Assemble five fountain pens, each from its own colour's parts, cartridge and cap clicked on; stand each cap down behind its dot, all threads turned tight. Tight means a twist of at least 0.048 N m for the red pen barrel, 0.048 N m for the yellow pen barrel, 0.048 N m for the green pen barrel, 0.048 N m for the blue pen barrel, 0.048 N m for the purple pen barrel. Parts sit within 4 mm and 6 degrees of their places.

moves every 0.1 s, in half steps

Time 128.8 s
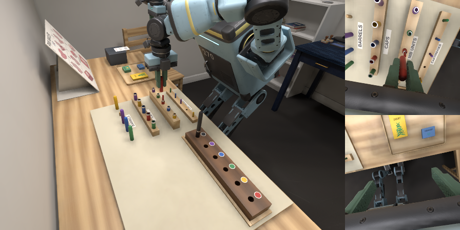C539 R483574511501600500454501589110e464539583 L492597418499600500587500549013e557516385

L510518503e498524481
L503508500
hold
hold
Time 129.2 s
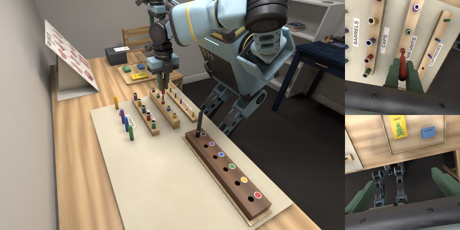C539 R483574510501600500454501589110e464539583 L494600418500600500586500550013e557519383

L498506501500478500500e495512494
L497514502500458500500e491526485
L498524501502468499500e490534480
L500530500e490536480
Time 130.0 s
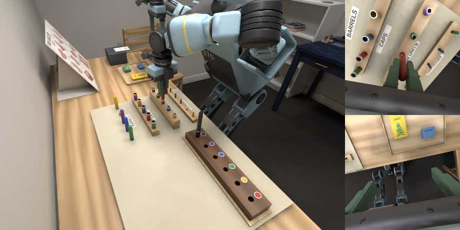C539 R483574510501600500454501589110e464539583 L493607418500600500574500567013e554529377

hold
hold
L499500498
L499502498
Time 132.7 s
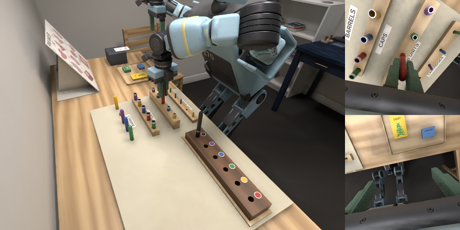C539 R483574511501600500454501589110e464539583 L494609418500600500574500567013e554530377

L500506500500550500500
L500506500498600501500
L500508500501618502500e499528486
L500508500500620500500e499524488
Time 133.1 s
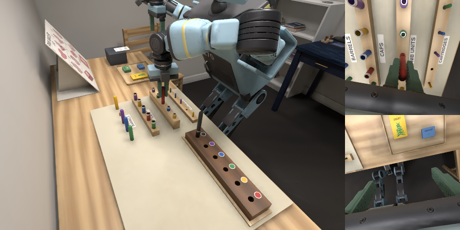C539 R483574511501600500454501589110e464539583 L493609418500600500599500516013e554534375

L500508500500624500500e497524490
L500508500500622500500e499526488
L500508500500622500500e500522490
L500508500500622500500e498524491
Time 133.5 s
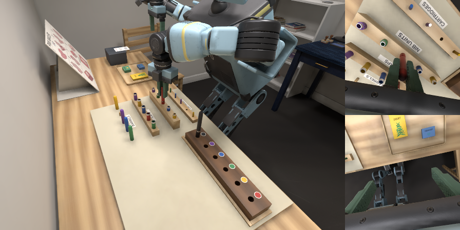C539 R483574511501600500454501589110e464539583 L493609418500600500574500432013e553538373

L500508500500622500500e498524491
L500508500500624500500e498524491
L500508500500624500500e498524491
L500508500500622500500e500518493
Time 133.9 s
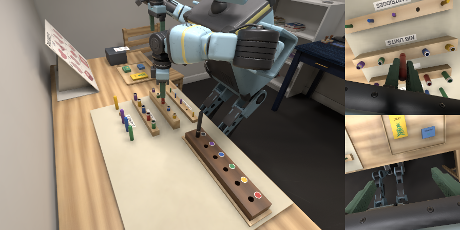C539 R483574511501600500454501589110e464539583 L493609418500600500492500400013e553542372

L502508499500620500500e500520493
L502508499500622500500e500522493
L500508500500622500500e499516496
L500508500500624500500e499516496
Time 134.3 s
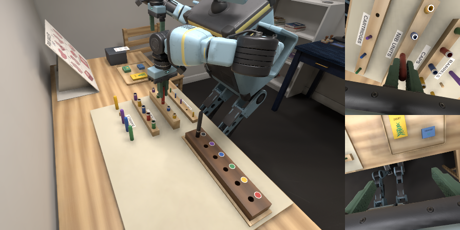C539 R483574511501600500454501589110e464539583 L493609418500600500417500444013e553545371

L500508500500622500500e499516496
L502508499500622500500
L502508499500620500500
L500508500500618500500e499516496
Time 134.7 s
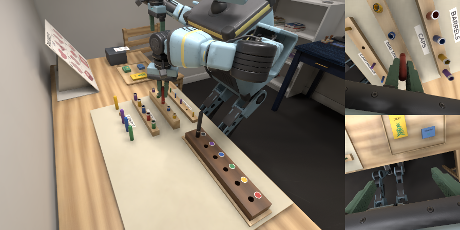C539 R483574511501600500454501589110e464539583 L494609418500600500404500529013e553549370

L500508500500618500500e500510497
L500508500500616500500
L500508500500616500500
L500508500501618502500e501518494
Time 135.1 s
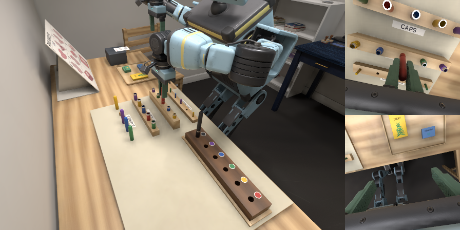C539 R483574511501600500454501589110e464539583 L494609418500600500459500591013e552551370

L500508500501618502500e500512497
L500508500500616500500e500510497
L500508500500586500500
L500508500500540500500
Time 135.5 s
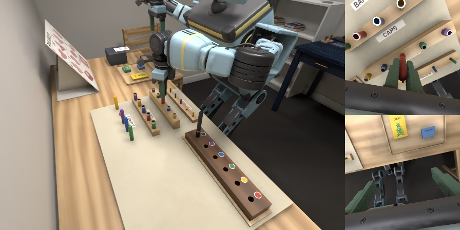C539 R483574511500600500454501589110e464539583 L494609418500600500535500594013e553553369

L500508500500510500500
hold
L500500500
hold
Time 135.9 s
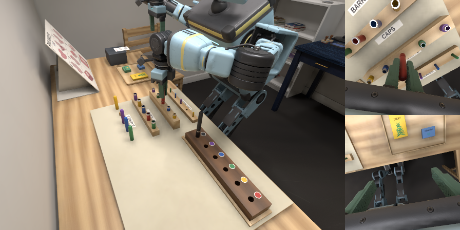C539 R483574511501600500454501589110e464539583 L494609418500600500539500592013e553553369

hold
hold
hold
L500500500500500500510
L500500500500500500508
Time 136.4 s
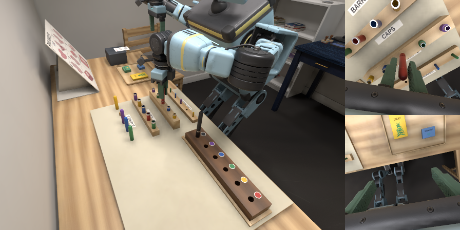C539 R483574510501600500454501589110e464539583 L494609418500600500539500592023e553553369

hold
hold
L500502500500478500500
L500506500500434500500
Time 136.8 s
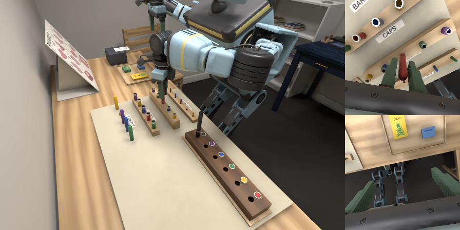C539 R483574510501600500454501589110e464539583 L494609418500600500527500596021e553553369

L500506500502400499500e500492503
L500504500502388499500
L500500500500384500500
L501498502500382500500
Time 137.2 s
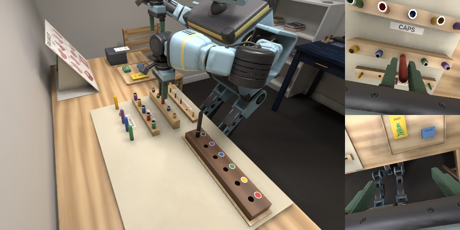C539 R483574510501600500454501589110e464539583 L494610418500600500447500585021e553552369

L501502502502380499500e503486500
L500502500502380499500
L497500500500380500500
L500502500502378499500e501486504
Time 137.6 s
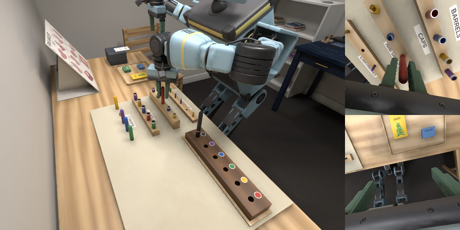C539 R483575510501600500454500589110e464539583 L494610418500600500401500511021e553550370

L500498500502380499500
L500498500500380500500
L500498500500378500500
L500502500502378499500e501482504
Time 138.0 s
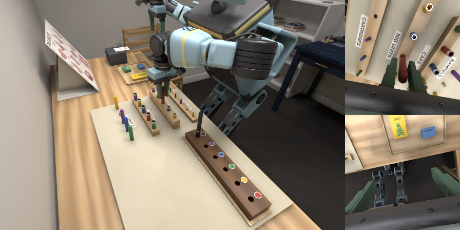C539 R483574510501600500454501589110e464539583 L494610418500600500429500429021e553547370

L500500500502380499500
L500500500500380500500
L500502500500380500500
L500500500502380499500e500480507
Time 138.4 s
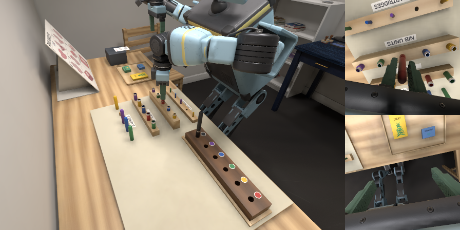C539 R483574510501600500454500589110e464539583 L494610418500600500511500401021e553543371

L500500500502380499500
L500500500499378498500
L500500500500378497500
L500500500502380499500e502476509
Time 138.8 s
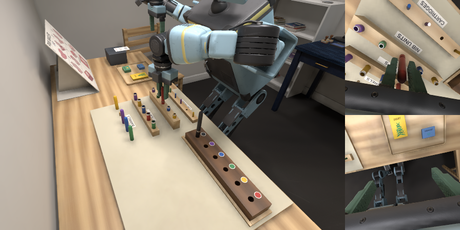C539 R483574510501600500454501589110e464539583 L494610418500600500585500447021e553540373

L500498500500394500479
L500498500500438500500
L500500500500480500500
hold
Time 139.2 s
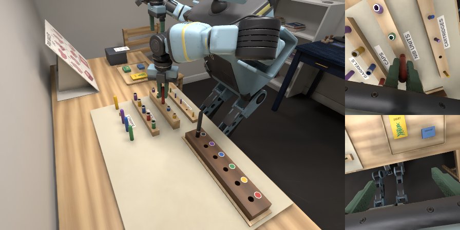C539 R483574510501600500454501589110e464539583 L493610418500600500599500483013e554536374

L500502500500516500500
L500506500500560500500
L500510500500600500500
L500510500500618500500e498524491
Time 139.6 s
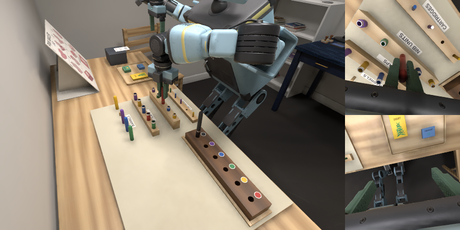C539 R483574511501600500454501589110e464539583 L493610418500600500578500437013e553539373

L500510500500624500500e500518493
L500510500500622500500e500518493
L502510499500622500500e500520493
L502510499501622502500e501522492
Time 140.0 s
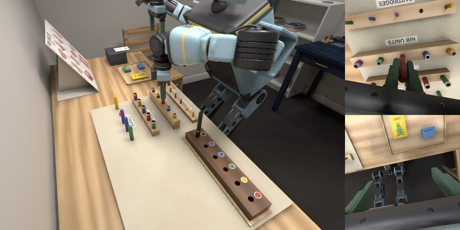C539 R483574511501600500454501589110e464539583 L494610418500600500499500400013e553542372

L500510500500622500500e500520493
L500510500500622500500e498522494
L500510500500622500500e500522493
L500510500500624500500e500522493
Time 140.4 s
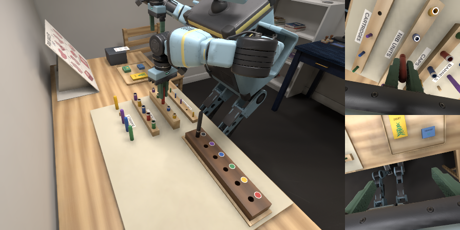C539 R483574511501600500454501589110e464539583 L494610418500600500422500438013e553546371

L500510500500624500500e501516494
L500510500500624500500e502518493
L500510500500624500500e501518494
L500510500500622500500e501518494
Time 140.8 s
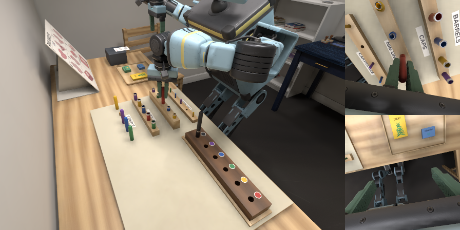C539 R483574511501600500454501589110e464539583 L494610418500600499403500524013e553549370

L500510500500620500500e501518494
L500510500500618500500e499514498
L500510500500616500500e499512498
L500510500500616500500e501518494
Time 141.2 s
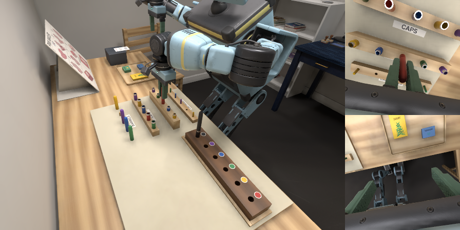C539 R483574511500600500454501589110e464539583 L494610418500600499456500590013e553551370

L500510500500616500500e500516497
L500510500500616500500e500512497
L500510500500612500500
L500510500500574500500
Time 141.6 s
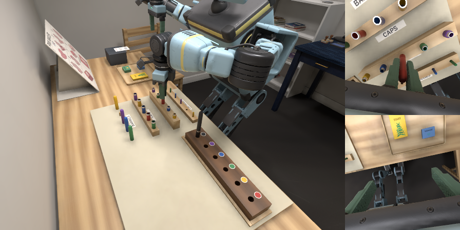C539 R483574511500600500454501589110e464539583 L494610418500600500534500594013e553553369

L500510500500528500500
hold
hold
L500500500
hold
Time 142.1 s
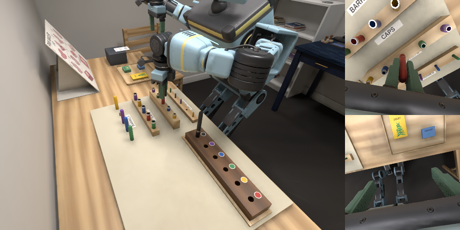C539 R483574510501600500454501589110e464539583 L494610418500600500539500592013e552554369

hold
hold
L500500500500500500510
L500500500500500500508
hold
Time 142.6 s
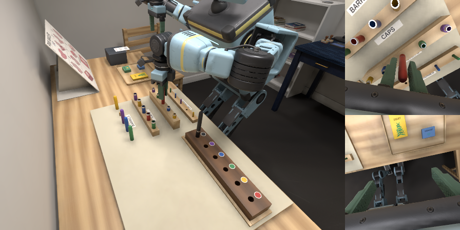C539 R483574510501600500454501589110e464539583 L494610418500600500539500592022e552554369

hold
L500502500500486500500
L500506500502444499500
L500508500502406499500
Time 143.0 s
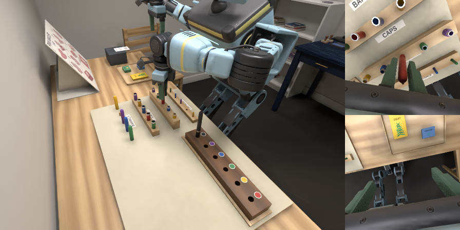C539 R483574510501600500454501589110e464539583 L494611418500600500522500598021e552554369

L500506500502388499500e503488500
L500502500502386499500
L500498500500386500500
L500502500500384500500
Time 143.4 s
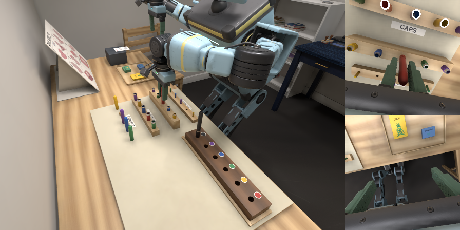C539 R483574511501600500454501589110e464539583 L494611418500600500442500581021e553552369

L500500500502382499500e501490502
L500500500502380499500
L500500500500380500500e499482506
L500500500502380499500
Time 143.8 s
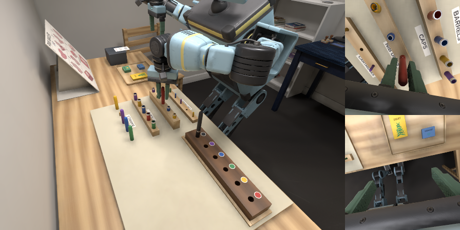C539 R483574510501600500454501589110e464539583 L494611418500600500400500507021e553549370

L500500500502378499500
L500500500502380499500e501484504
L500500500500380500500
L500498500499378498500
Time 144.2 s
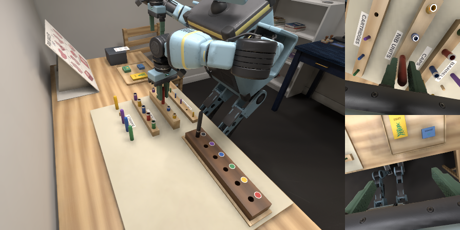C539 R483574510501600500454501589110e464539583 L493611418500600500433500426021e553546370

L500500500500380497500
L500500500502380499500e501484504
L500500500500380500500
L500500500500380500500
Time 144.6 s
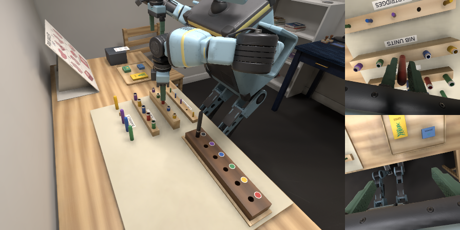C539 R483574510501600500454501589110e464539583 L494611418500600500515500401021e553543371

L500502500500378500500e501486504
L500500500502378499500
L500500500502380499500e500480507
L500500500500384500479
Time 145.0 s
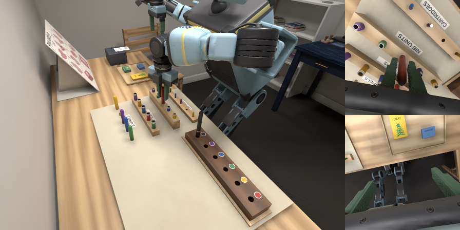C539 R483574510501600500454501589110e464539583 L493611418500600500587500451021e553540372

L500500500499424498500
hold
L500500500500496500500
L500500500500506500500
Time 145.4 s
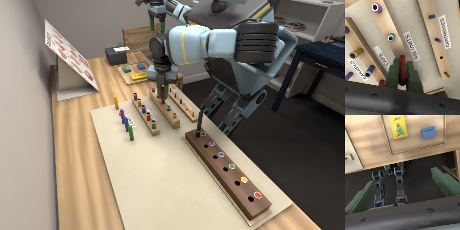C539 R483574511501600500454501589110e464539583 L493611418500600500598500482014e553538373

L500504500500544500500
L500508500500590500500e500518493
L500510500501616502500e500520493
L500510500501622502500e501520492
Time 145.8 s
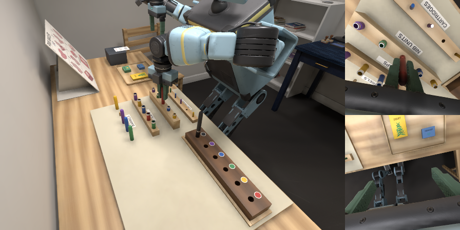C539 R483574511501600500454501589110e464539583 L494611418500600500575500434013e553541372

L500510500500624500500e500520493
L500510500500622500500e498520494
L500508500500620500500e498522494
L500510500501622502500e502516493
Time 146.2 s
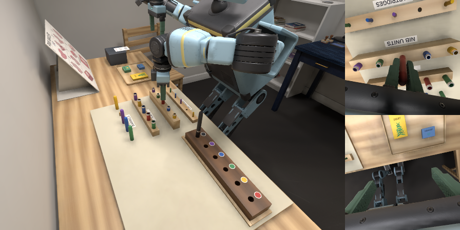C539 R483574511501600500454501589110e464539583 L494611418500600500495500400013e553544371

L500510500501624502500
L500508500498622501500
L500508500498622501500
L500510500500620500500e499518496
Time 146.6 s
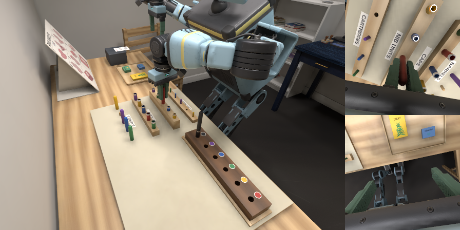C539 R483574511501600500454501589110e464539583 L494612418500600499418499443013e553548370

L500508500500620500500e499510498
L500508500500622500500e499512498
L500508500500620500500e499518496
L500508500500616500500e499518496
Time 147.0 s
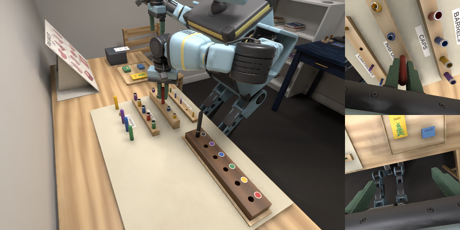C539 R483574511501600500454501589110e464539583 L494612418500600500404500527013e553550370

L500510500500618500500e499512498
L500508500500616500500e499512498
L500508500500616500500e501518494
L500510500500616500500e499518496
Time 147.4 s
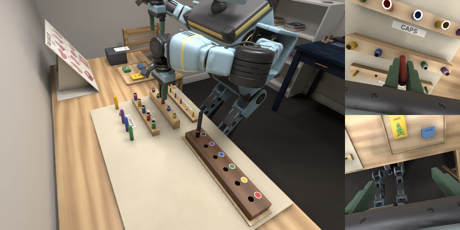C539 R483574511500600500454501589110e464538583 L493612418500600500457500591013e552552369

L500508500500616500500e500514497
L500508500500618500500e500514497
L500508500500592500500e499512498
L500508500500544500500e502502499
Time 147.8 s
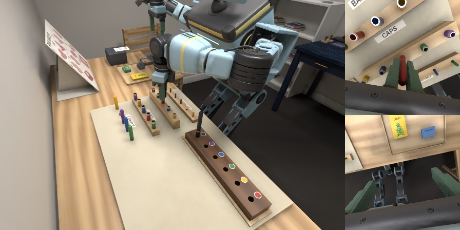C539 R483574511501600500454501589110e464539583 L493612418500600500534500594013e552554369

Le500500500
hold
hold
L499500498
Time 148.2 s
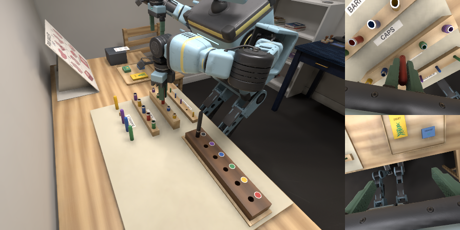C539 R483574511501600500454501589110e464539583 L493612418500600500539500592013e552554369

hold
hold
hold
L500502500500500500510
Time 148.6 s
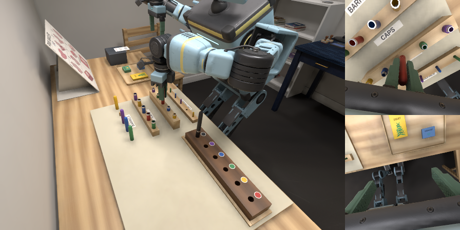C539 R483574510501600500454501589110e464539583 L493612418500600500539500592015e552554369

L500502500500500500507
L500500500500498500500
L501500502500466500500
L501500502500422500500
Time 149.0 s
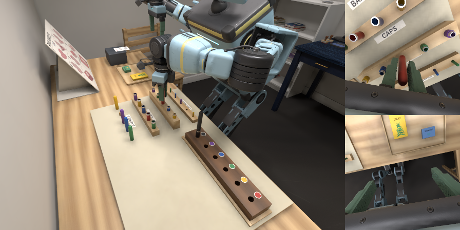C539 R483574510501600500454501589110e464539583 L493612418500600500522500598020e552554369

L501500502500394500500e503488500
L500500500502386499500
L500500500502384499500
L500502500502382499500e501490502
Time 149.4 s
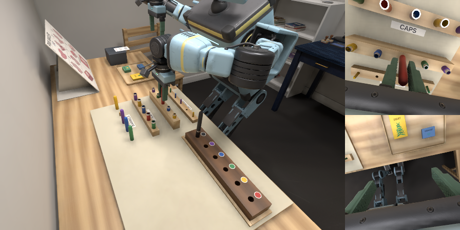C539 R483574510501600500454501589110e464539583 L494612418500600500441500581020e553552369

L500500500502378499500
L500500500500380497500
L500500500499380498500e498488504
L500500500500380500500
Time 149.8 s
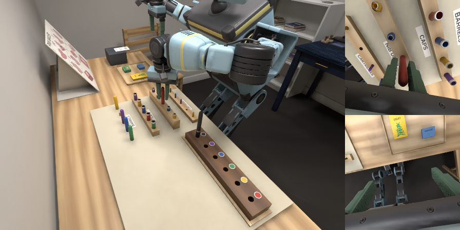C539 R483574510501600500454501589110e464539583 L493612418500600500400500505020e552550370

L500500500500380500500e502482503
L502500499502380499500
L500500500502378499500
L500500500500378500500e504482502
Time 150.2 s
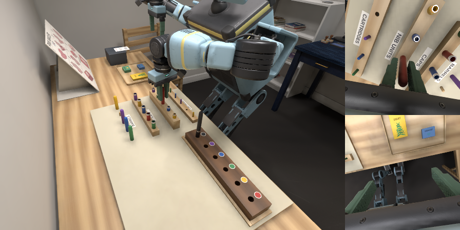C539 R483574510501600500454501589110e464539583 L494612418500600500434500425020e553547370

L500500500500380500500
L500500500502380499500
L500502500502380499500e499486506
L500500500500380500500
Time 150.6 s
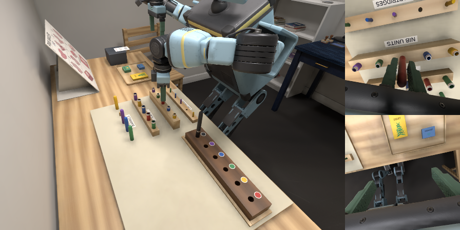C539 R483574510501600500454500589110e464539583 L493612418500600500518500402020e553544371

L500498500499380498500
L500500500500380497500e499480508
L500500500502380499500
L500500500500380500500
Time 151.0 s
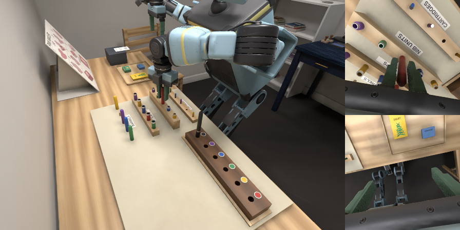C539 R483574510501600500454501589110e464539583 L494612418500600500588500452020e553540373

L500500500500404500479
L500500500500452500500
hold
hold
